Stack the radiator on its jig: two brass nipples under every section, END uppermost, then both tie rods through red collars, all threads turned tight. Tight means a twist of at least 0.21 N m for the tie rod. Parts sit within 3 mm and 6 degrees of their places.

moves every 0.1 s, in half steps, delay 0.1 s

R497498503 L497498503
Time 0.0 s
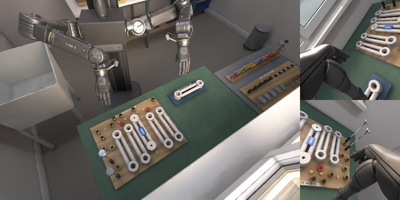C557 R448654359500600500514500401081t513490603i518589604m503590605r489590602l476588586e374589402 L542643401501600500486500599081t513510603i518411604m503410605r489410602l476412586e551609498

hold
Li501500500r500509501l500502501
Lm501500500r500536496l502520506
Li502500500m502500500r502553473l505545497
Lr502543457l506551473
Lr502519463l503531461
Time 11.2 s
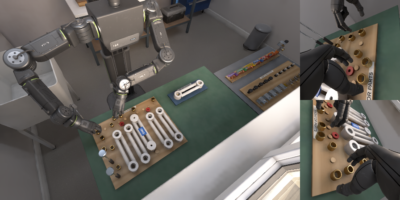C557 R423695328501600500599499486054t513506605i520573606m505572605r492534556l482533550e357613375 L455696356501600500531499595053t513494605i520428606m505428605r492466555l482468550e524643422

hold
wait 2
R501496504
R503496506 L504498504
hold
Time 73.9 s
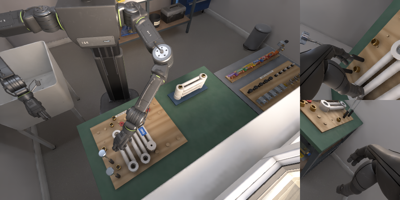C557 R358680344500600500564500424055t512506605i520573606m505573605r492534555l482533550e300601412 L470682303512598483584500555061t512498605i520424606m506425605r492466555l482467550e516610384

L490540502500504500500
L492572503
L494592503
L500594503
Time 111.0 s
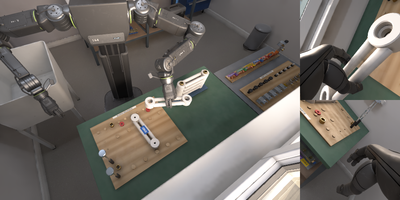C557 R376681348500600500569500427054t512506604i520573606m505572605r491534556l482533550e314602412 L527661355521598503488500599047t513490605i520431605m506430605r492466548l482466544e561614438

hold
L499498501
hold
hold
L497496503
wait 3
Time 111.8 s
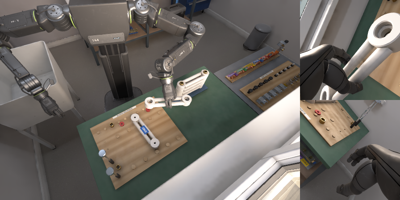C557 R376681348500600500569500427054t512506604i520573606m505572605r491534556l482533550e314602412 L526661355521598503488500599047t513490605i520431605m506430605r492466548l482466544e561614438

B500501504
B499503515
B499506531
B498510546
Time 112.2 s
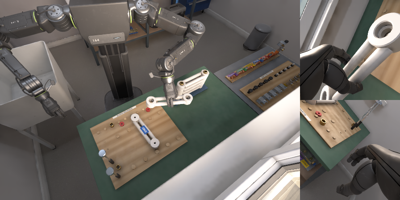C557 R379681346501600500571500429054t512506604i520573606m505572605r491534556l482533550e315602410 L530661358521598503485500599047t513490605i520431605m506430605r492466548l482466544e562614440

B498512558
B497514566
B497515570
B497515570
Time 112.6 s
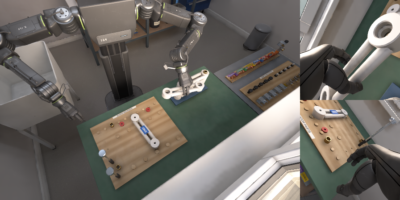C557 R407681341500600500582500443054t512506604i520573606m505572605r491534556l482533550e330602394 L553661379520598507468500595047t513490605i520431605m506430605r492466548l482466544e569614463

B497513565
B497511556
B498509544
B499506530
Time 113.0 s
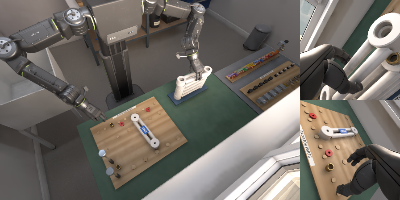C557 R435681341500600500591500459054t512506604i520573606m505572605r491534556l482533550e351602378 L572661405518598510451500587047t513490605i520431605m506430605r492466548l482466544e572614492

B499503514
hold
hold
hold
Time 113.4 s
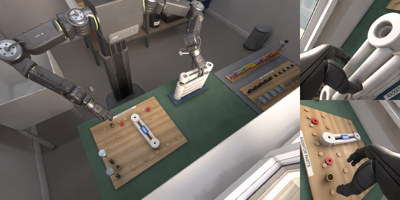C557 R441681341500600500593500463054t512506604i520573606m505572605r491534556l482533550e357602374 L575661411518598511448500585047t513490605i520431605m506430605r492466548l482466544e572614501

hold
hold
L496510499501502499500t500475495i500513499r500499499l500499499
L491524492504502496500
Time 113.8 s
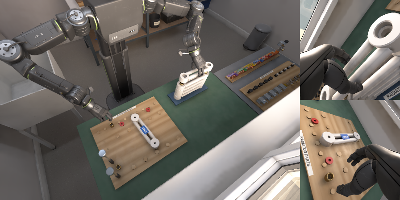C557 R440681341500600500593500463054t512506604i520573606m505572605r491534556l482533550e357602374 L574661411518598511448500585047t513490605i520431605m506430605r492466548l482466544e572614500

L491530492
L493526496
L497522500
L497518503
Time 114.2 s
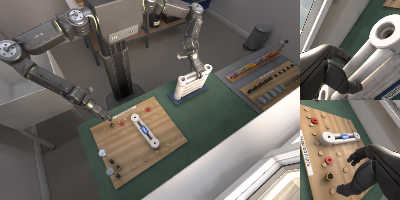C557 R440681341500600500593500462054t512506604i520573606m505572605r491534556l482533550e357602374 L573666409520597513449499586047t513490605i521431606m506430605r492465547l482465543e572617498

hold
hold
hold
L499498501
